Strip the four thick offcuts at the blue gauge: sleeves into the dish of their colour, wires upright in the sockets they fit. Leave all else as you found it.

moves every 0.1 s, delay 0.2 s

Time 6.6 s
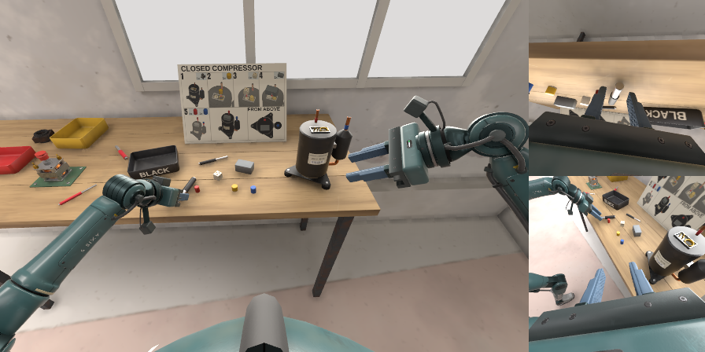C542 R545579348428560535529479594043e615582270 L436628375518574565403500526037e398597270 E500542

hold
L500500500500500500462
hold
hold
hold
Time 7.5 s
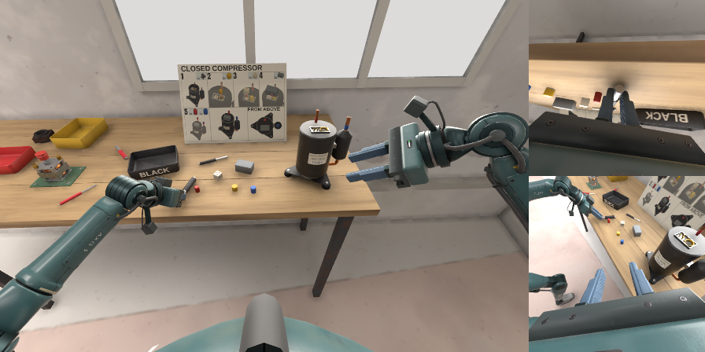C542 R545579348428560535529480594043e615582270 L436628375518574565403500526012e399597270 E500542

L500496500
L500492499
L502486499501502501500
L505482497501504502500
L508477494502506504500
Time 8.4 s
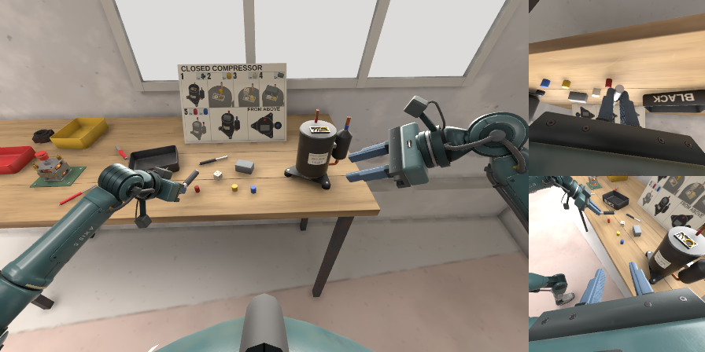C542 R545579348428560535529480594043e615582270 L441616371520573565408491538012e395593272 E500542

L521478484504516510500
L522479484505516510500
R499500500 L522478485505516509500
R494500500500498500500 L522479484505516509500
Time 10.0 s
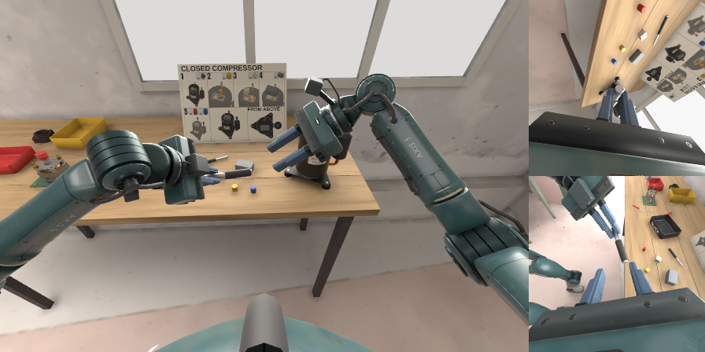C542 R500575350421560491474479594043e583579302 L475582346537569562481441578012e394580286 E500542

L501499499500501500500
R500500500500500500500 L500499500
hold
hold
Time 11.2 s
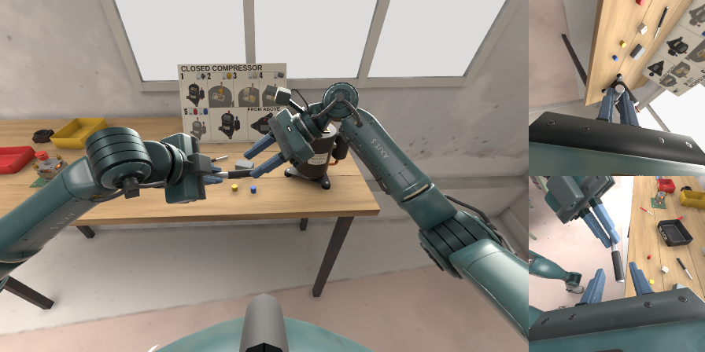C542 R488583350421560488470479593043e576581304 L476581345537569562483440578012e394580286 E500542

R491507499
R495505499
hold
R499500500
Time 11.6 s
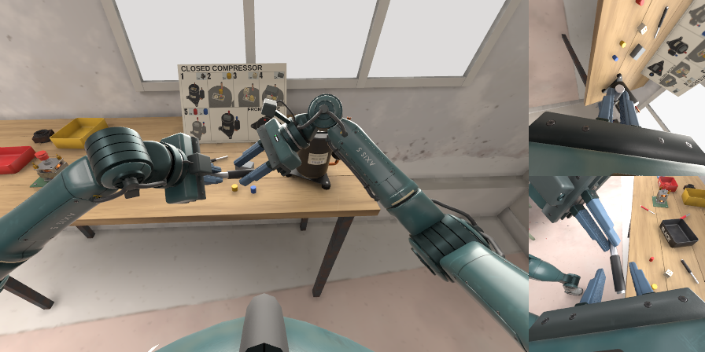C542 R485586349421560488470479593043e573582303 L476581345537569562483440578012e394580286 E500542

R499499500500500500460
R500499500500500500460
R500500500500500500460
hold
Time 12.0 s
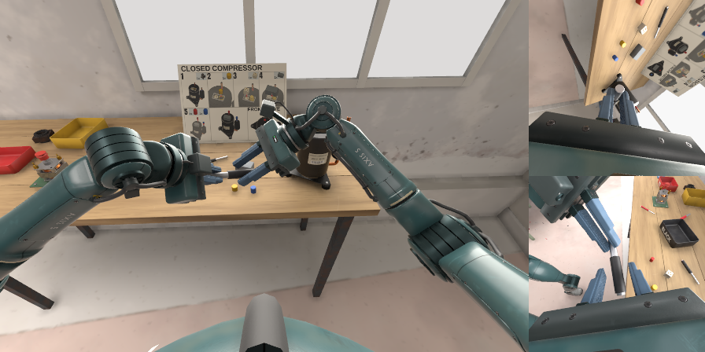C542 R484586349421560488470479593032e573582303 L476581345537569562483440578012e394580286 E500542

hold
hold
hold
hold
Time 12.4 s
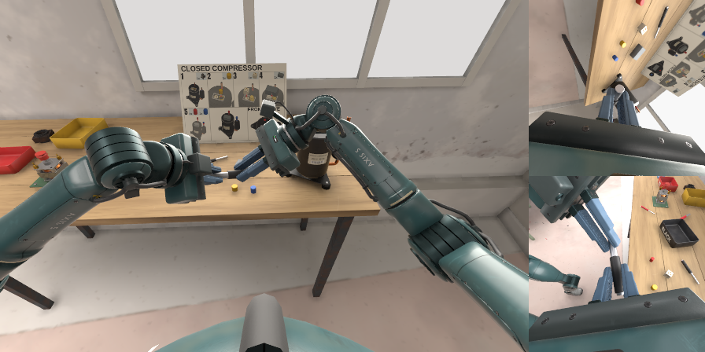C542 R485586349421560488470479593017e573582303 L476581345537569562483440578012e394580286 E500542

hold
B500502500
B501504500
B502506500
B502507500
B503509500
B503511500
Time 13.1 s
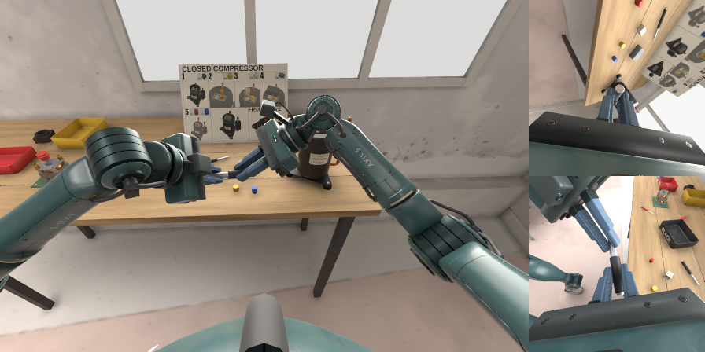C542 R485586349421560488470479593017e573582304 L476581345537569562483440578012e394580287 E500542

B504513500
B504515500
B505516500
B505518499
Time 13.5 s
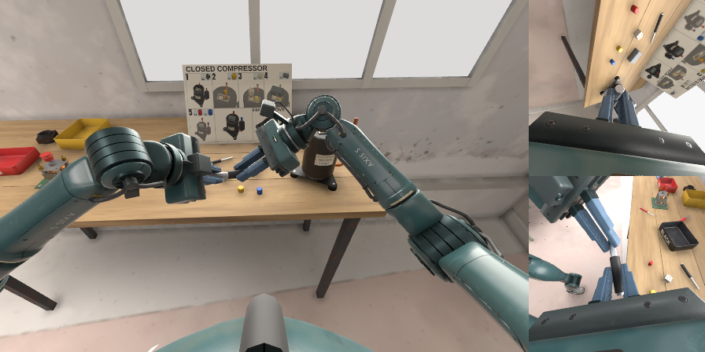C542 R485586349421560488470479593017e572582304 L476581345537569562483440578012e393580287 E500542

B505520499
B506522500
B507523500
B507525500
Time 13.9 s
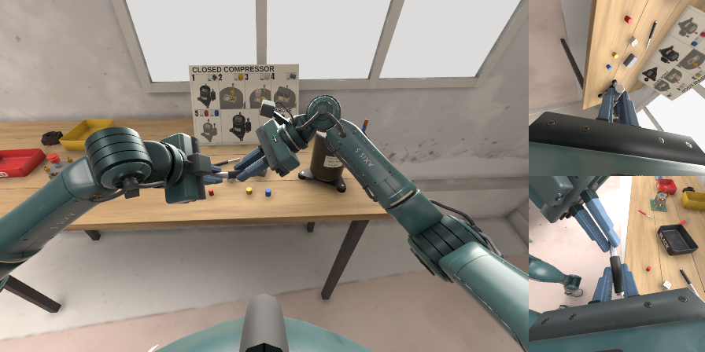C542 R484586349421560488470479593017e572582304 L476581345537569562483440578012e393580287 E500542

B507526500
B507528500
B508529500
B509531499
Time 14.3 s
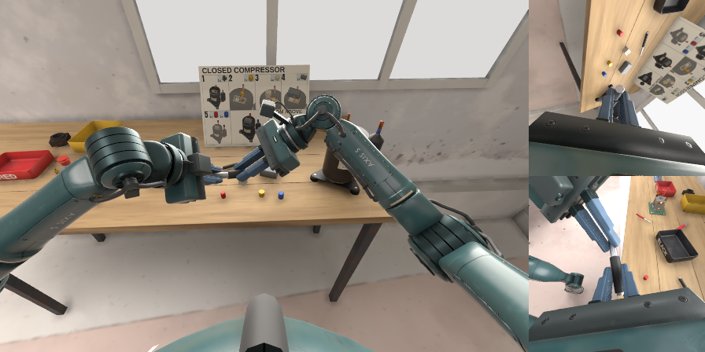C542 R485586349421560488470479593017e571582304 L476581345537569562483440578012e393580287 E500542

B509532499
B509533499
B510534500
B510536500
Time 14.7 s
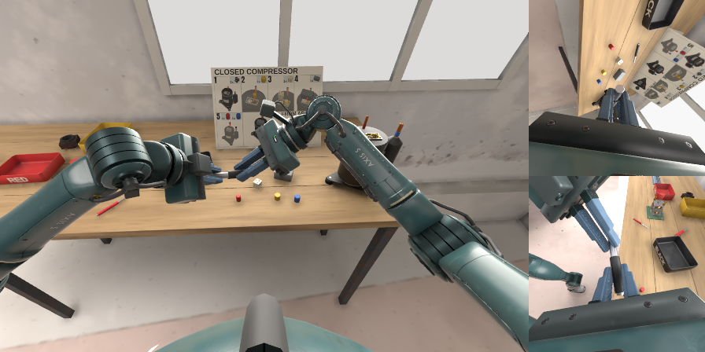C542 R485586349421560488470479593017e571582304 L476581345537569562483440578012e392580287 E500542

B510537500
B510538500
B511538500
B511539499
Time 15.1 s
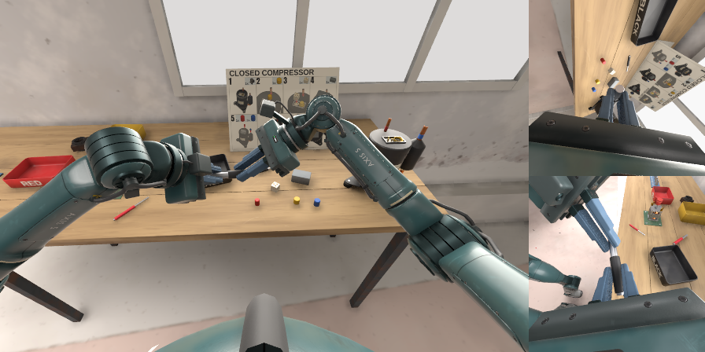C542 R485586349421560488470479593017e571582304 L476581345537569562483440578012e392580287 E500542

B511539499
B511540499
B512541500
B512542500
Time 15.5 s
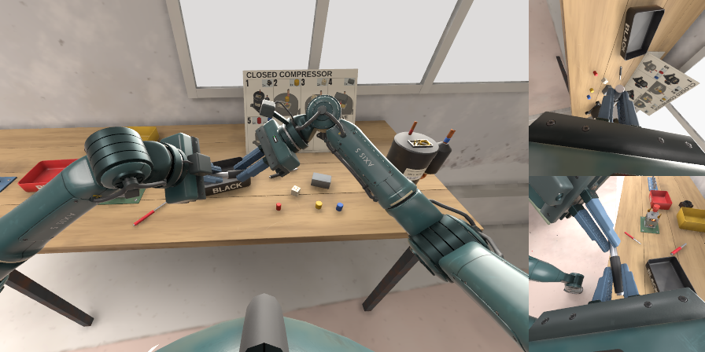C542 R485586349421560488470479593017e571582304 L476581345537569562483440578012e392580287 E500542

B512542500
B512542499
B512543499
B512543500
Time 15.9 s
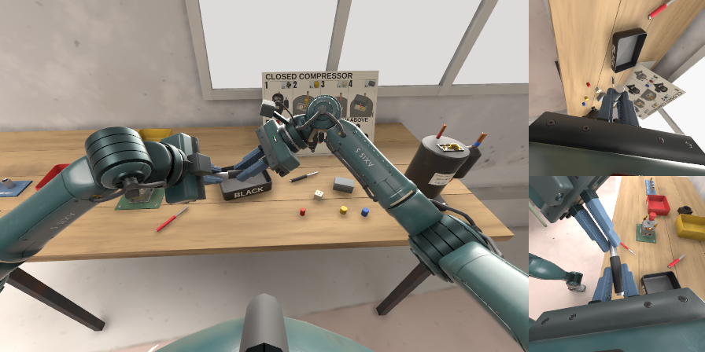C542 R485586349421560488470479593017e571582304 L476581345537569562483440578012e392580287 E500542

B511543500
B511542500
B512543499
B512542499
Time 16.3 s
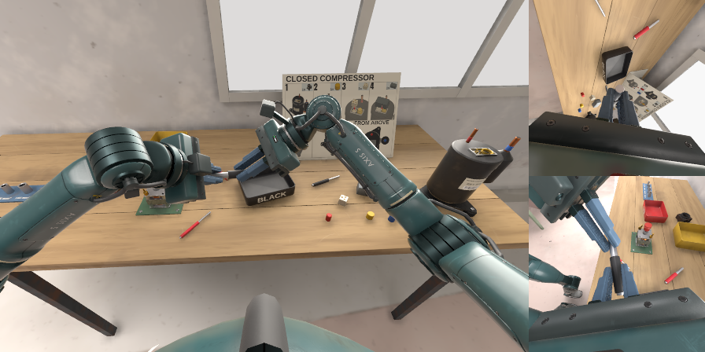C542 R485586349421560488470479593017e571582304 L476581345537569562483440578012e392580287 E500542

B512542499
B512542500
B512541500
B511541500
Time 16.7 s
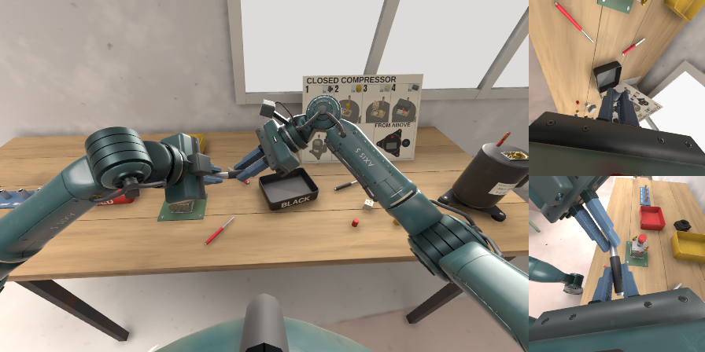C542 R484586349421560488470479593017e571582304 L476581345537569562483440578012e392580287 E500542

B511540500
B511539499
B511539499
B510538500
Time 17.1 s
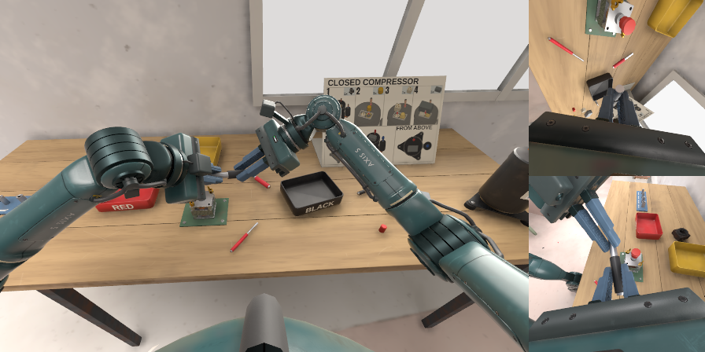C542 R485586349421560488470479593017e571582304 L476581345537569562483440578012e392580287 E500542

B510537500
B510536500
B510535499
B510533500
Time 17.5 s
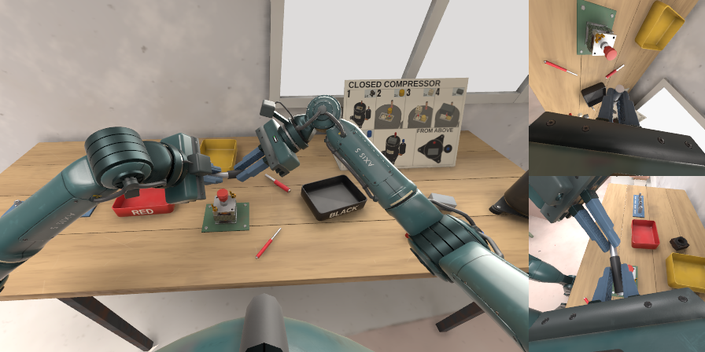C542 R485586349421560488470479593017e571582304 L476581345537569562483440578012e392580287 E500542

B509532500
B509531500
B508530499
B508529499
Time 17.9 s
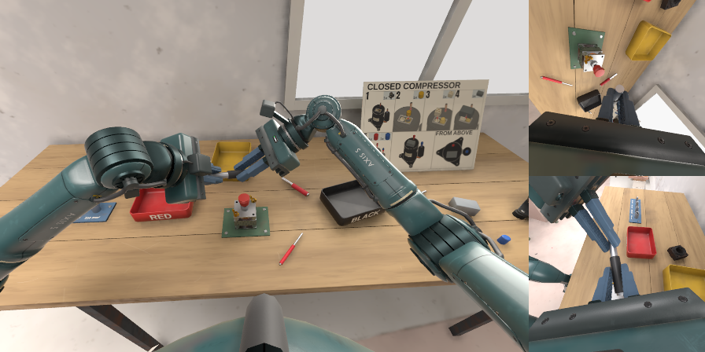C542 R484586349421560488470479593017e571582304 L476581345537569562483440578012e392580287 E500542

B507527500
B507525500
B507524500
B507522500
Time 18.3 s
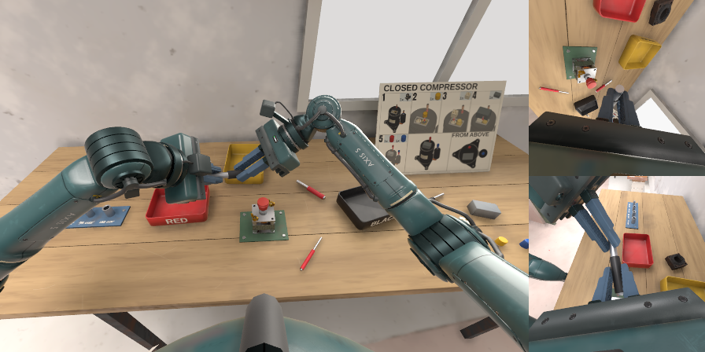C542 R485586349421560488470479593017e572582304 L476581345537569562483440578012e393580287 E500542

B506521500
B505519499
B504517499
B504515500
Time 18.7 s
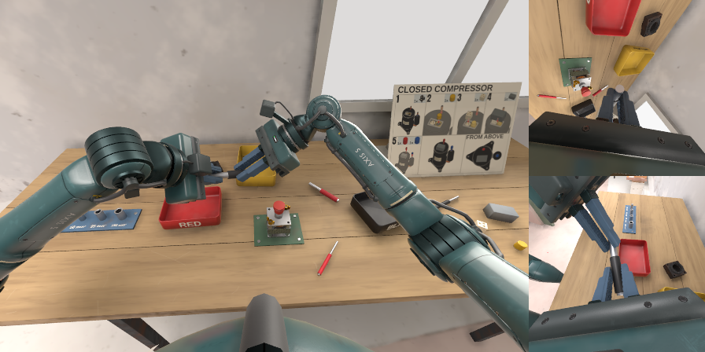C542 R485586349421560488470479593017e572582304 L476581345537569562483440578012e393580287 E500542

B504514500
B504512500
B503510500
B502508500
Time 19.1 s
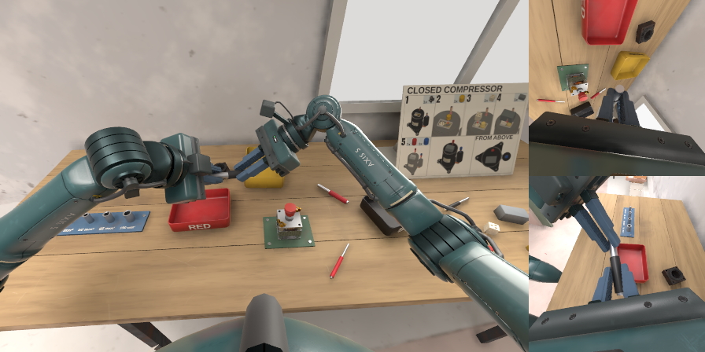C542 R485586349421560488470479593017e572582304 L476581345537569562483440578012e394580287 E500542

B501506500
B501504500
hold
hold
